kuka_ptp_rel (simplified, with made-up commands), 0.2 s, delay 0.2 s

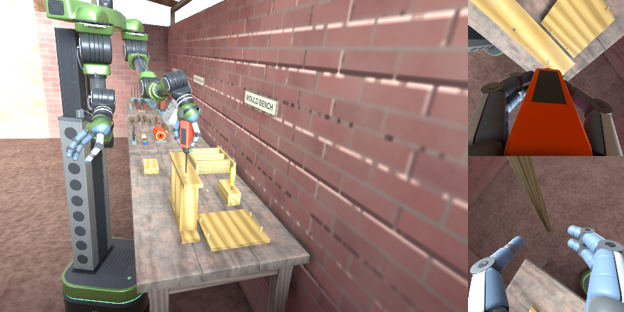R joints 60 -4 140 -6 -76 136, 218 -634 407, -27 -60 -75, -85 52 -10, 70, tips 0 -44 146, 12 42 147, -12 43 147. L joints -57 60 48 -17 -73 -153, 506 -390 416, -2 1 -100, 86 -50 -2, 35, tips 0 28 145, 12 -24 146, -12 -24 146. Torso joints 749. Base. Camera 723 -1503 745, -2 95 -31, 100 5 8

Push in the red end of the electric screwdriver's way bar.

R: PTP_REL {A1 -1.08, A2 -1.53, A3 -0.35, A4 0.88, A5 1.64, A6 -0.11}
R: GRIP(69.8)
L: PTP_REL {A1 -0.01, A2 0.10, A3 -0.24, A4 -0.02, A5 0.11, A6 0.05}
L: GRIP(20.5)
